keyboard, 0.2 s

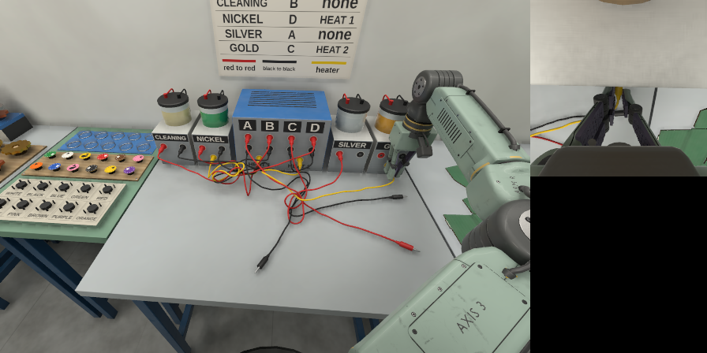R 365 449 530, 0 100 5, 100 0 -5, 11. Base. Camera 1300, 0 66 75, 100 0 0

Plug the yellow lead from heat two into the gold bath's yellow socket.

> d1 w7 x11
